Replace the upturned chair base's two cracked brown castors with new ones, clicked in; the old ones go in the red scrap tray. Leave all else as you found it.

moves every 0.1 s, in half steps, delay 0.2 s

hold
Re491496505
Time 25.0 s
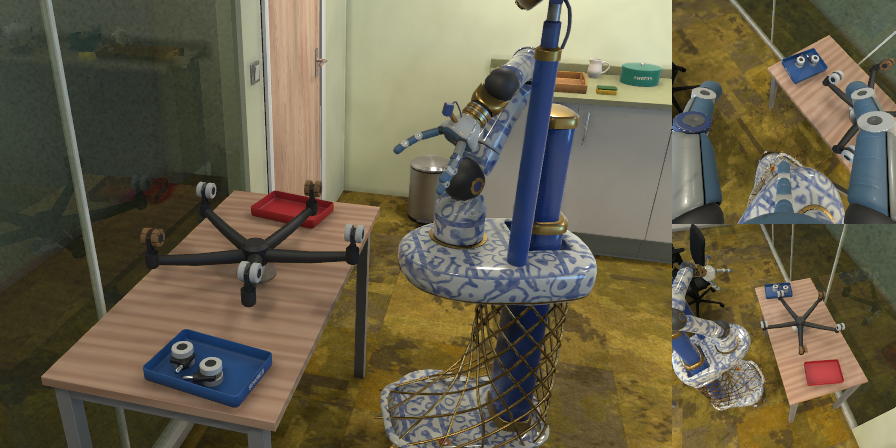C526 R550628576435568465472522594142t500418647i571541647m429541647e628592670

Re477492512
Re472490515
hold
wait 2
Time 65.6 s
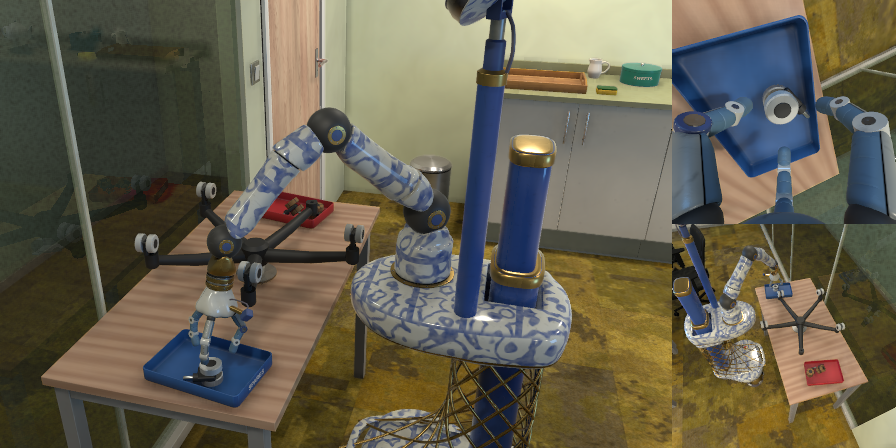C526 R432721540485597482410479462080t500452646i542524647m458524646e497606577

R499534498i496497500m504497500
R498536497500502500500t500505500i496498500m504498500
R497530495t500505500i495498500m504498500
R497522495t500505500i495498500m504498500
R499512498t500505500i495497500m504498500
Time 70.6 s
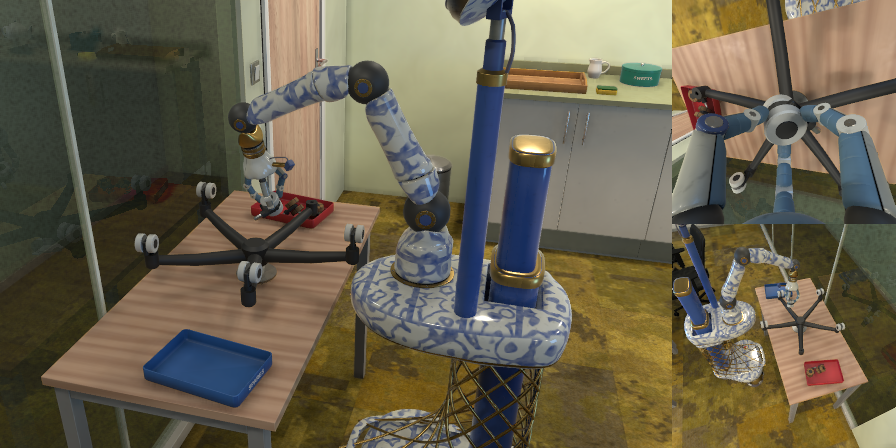C526 R458674646524593527427536442041t500472646i524514646m474516646e518587607

R523508608535480453500
R522510610532480453500
R523512612529482452500e438554509
R525514616529484452500
R522516615527486456500
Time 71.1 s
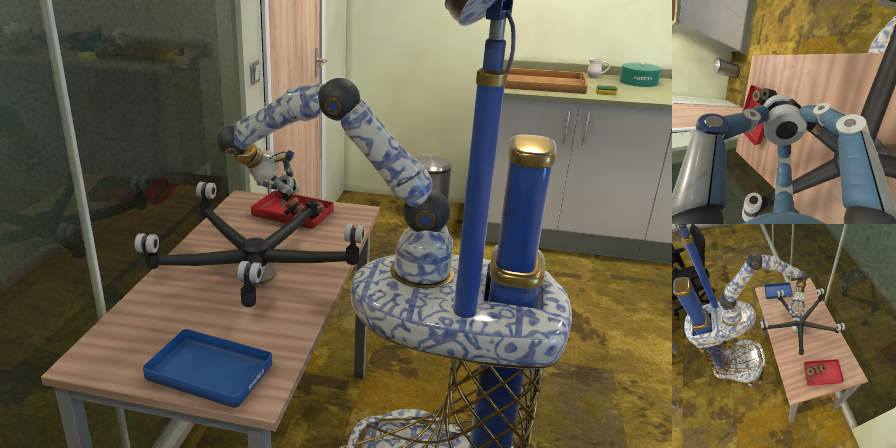C526 R465675677551564558463577448041t500472646i524514646m474516646e502598610

R524520614524488458500
R526528613521492462500
R523536608517494466500
R519550586512494474500i464479477m536478476
R514558562509494480500
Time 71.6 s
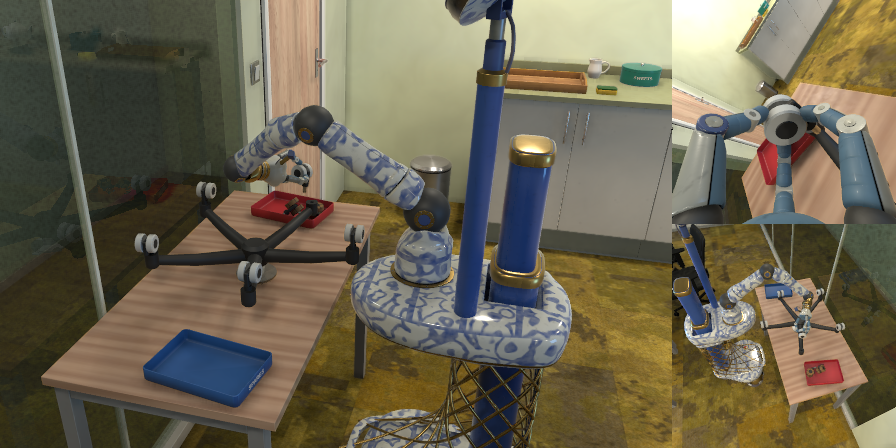C526 R473680708563527573502593464041t500472646i524514646m474516646e488616619

R505552532
R499540510502498496500
R500522500
R500508500500498500500
hold
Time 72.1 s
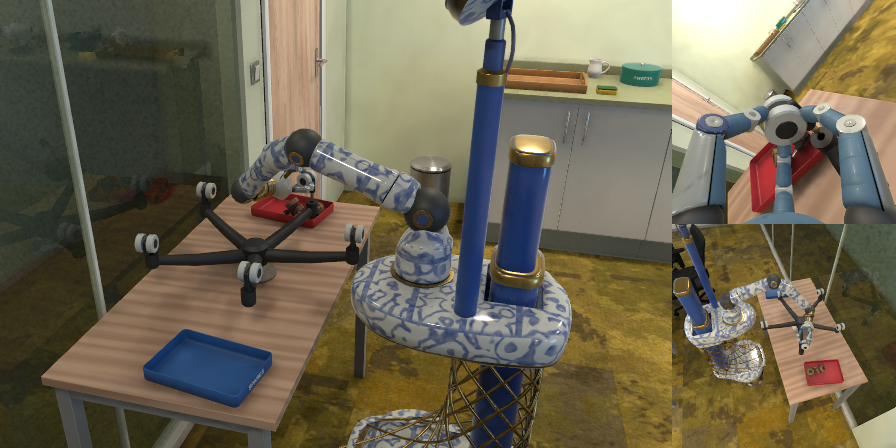C526 R475692719564515575515594469041t500472646i524515646m474515646e481633626

hold
R499506498
R499514498503500501500
R497518499
R498520501
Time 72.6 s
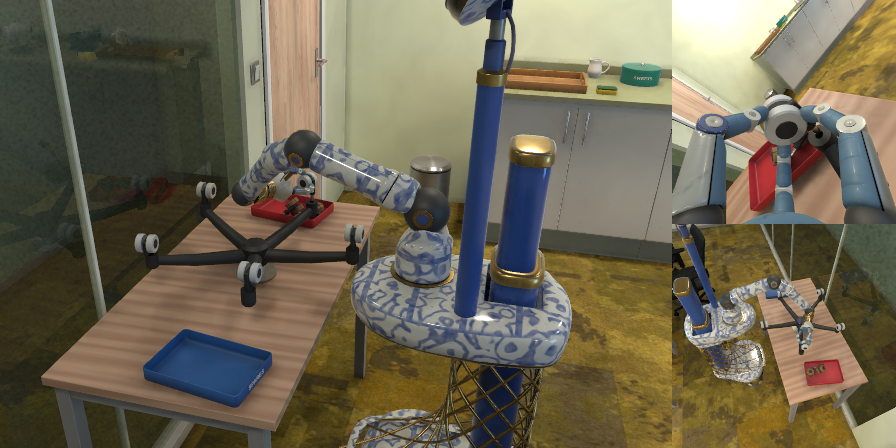C526 R475694719564514576515594469041t500472646i524515646m474515646e481635626

R500522500
R500522500
R500522500
R502522499
R502522499
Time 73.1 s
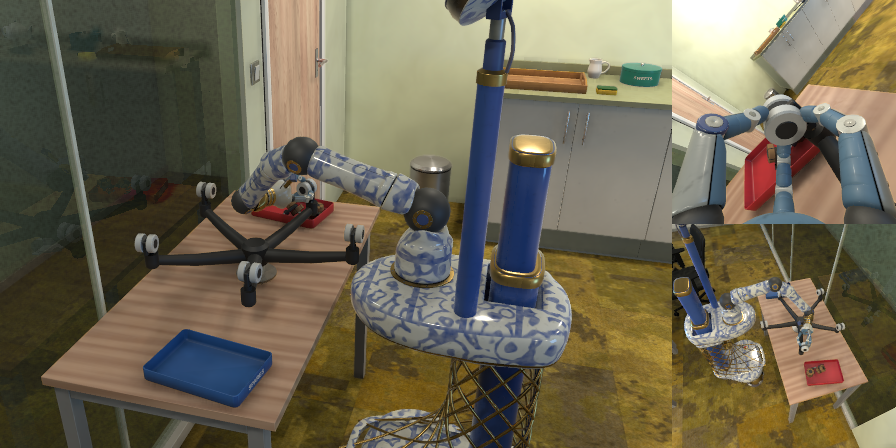C526 R475699719564514576515594470041t500472646i524515646m473515646e480638627

R500528500i465481478m536480476
R500532500497500499500i465484479m535483477
R501534502t500535484i464484476m535485478
R499532503
hold
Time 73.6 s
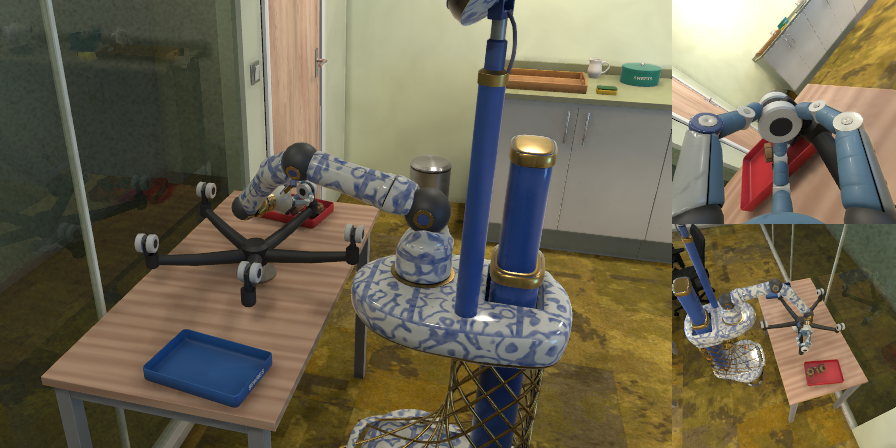C526 R475702719564512576516595472043t500464647i525507645m475508645e479642627

hold
hold
R499512503
R499500503
R499490503
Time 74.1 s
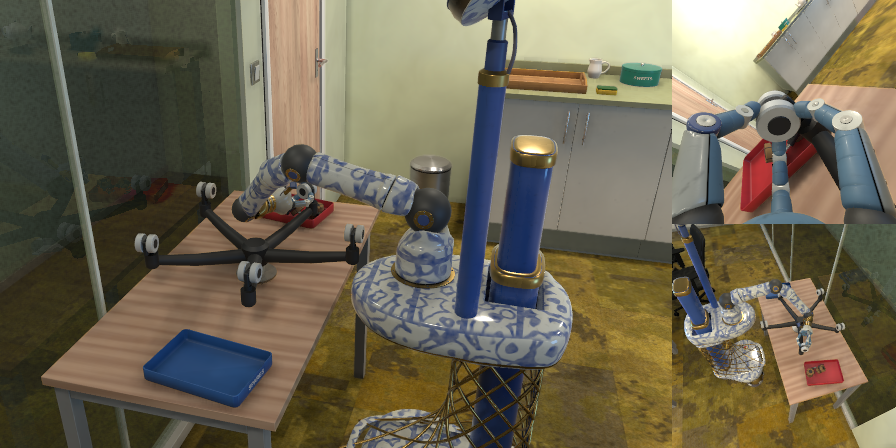C526 R475703719564511576516595473043t500463647i525505645m475507645e478644627

R499484503
R501488502t500532485i465482476m535482477
hold
hold
hold
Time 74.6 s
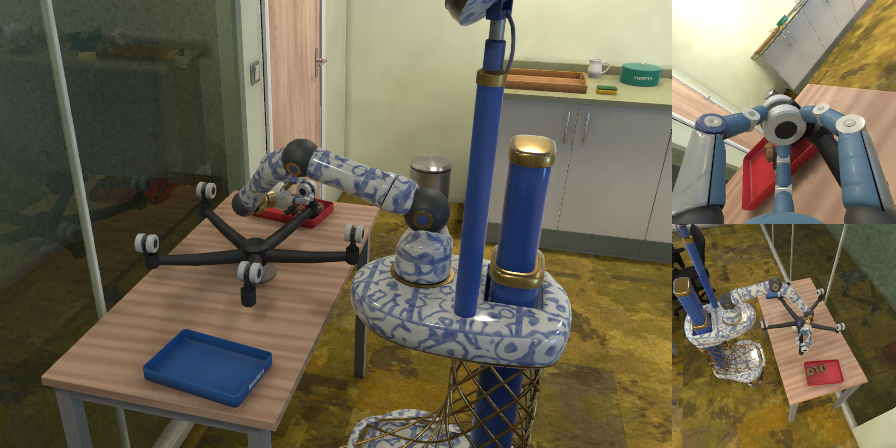C526 R475700719564514576515594470041t500472645i524514646m473514646e479640627

Rt500515495i481487491m520489492
R497496499t500499500i500499500m501500500
Ri501500500m499500500
R498496497t500498500
R498498497t500498500i500499500m499499500
R497498495t500497500i501499499m499499499
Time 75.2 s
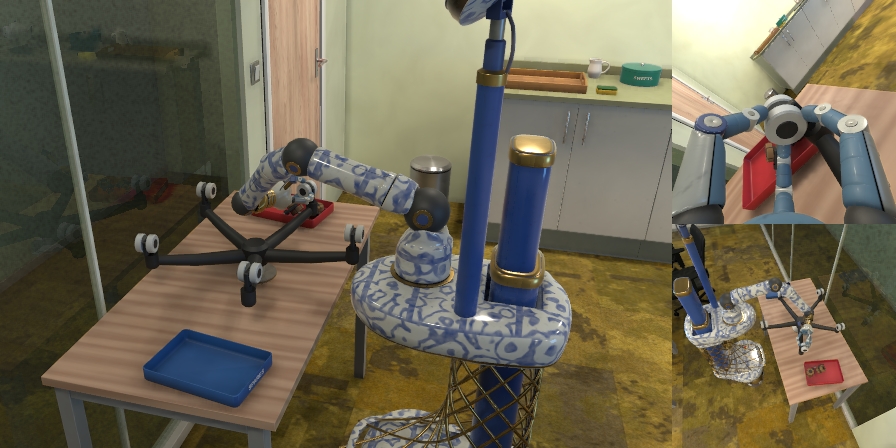C526 R475700719564514576515594470046t500471646i526516647m472516647e479639627

R489496486t500491501i509503500m493503500
R477494474498500501500t500485501i516507500m487508500
R468486463494500506500t500482501i518510500m484510500
R466476460488500512500t500481500i517510500m485510500
R476460468478500518500
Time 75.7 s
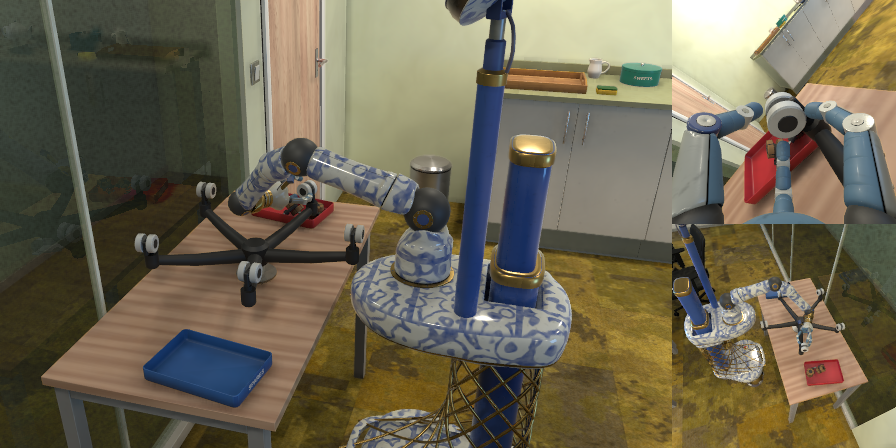C526 R472699716564515576515594469062t500461646i534519647m465519647e479639625

R482446478473500521500
R481434476475500520500
R474432469481500516500
R475446471489500509500
R483464480
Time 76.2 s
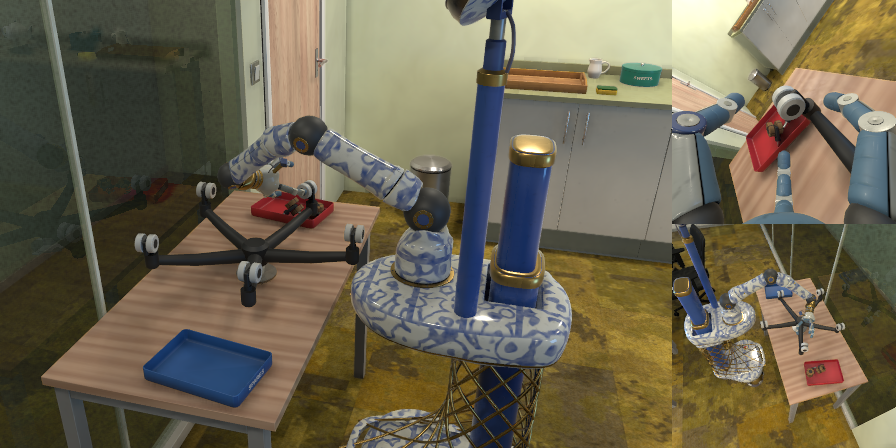C526 R465687707559538571501588452099t500443646i550529647m450529647e485622623

R492482491500502500500
hold
hold
hold
hold
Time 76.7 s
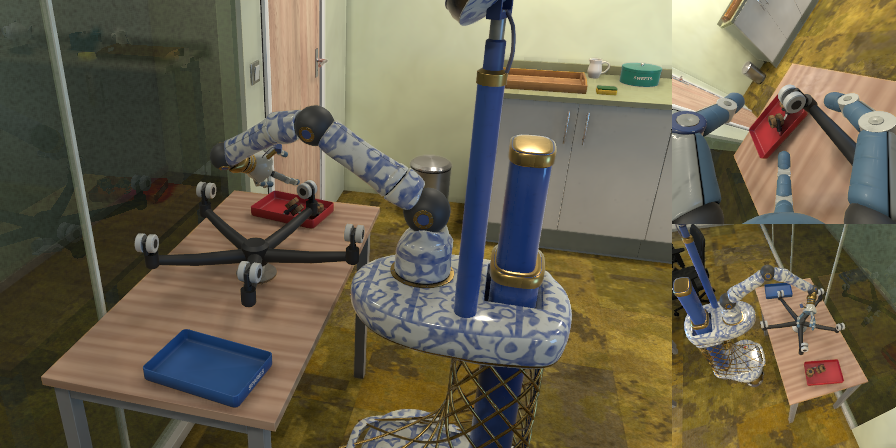C526 R461679702558544569497585448099t500443646i550529647m450529647e488617621

hold
hold
hold
hold
hold
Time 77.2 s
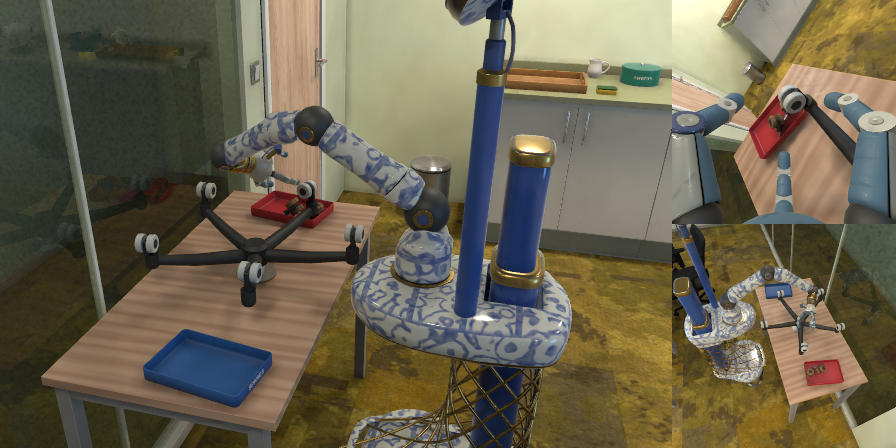C526 R461679702558544569497585448099t500443646i550529647m450529647e488617621

hold
hold
hold
hold
hold
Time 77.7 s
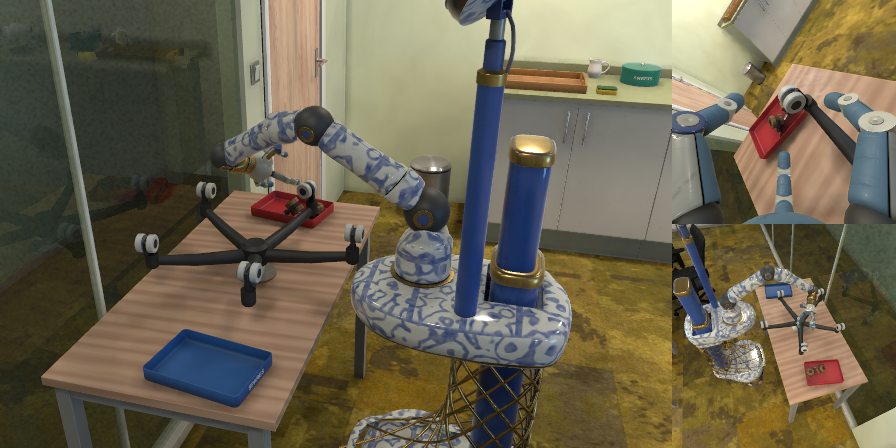C526 R461679702558544569497585448099t500443646i550529647m450529647e488617621

done
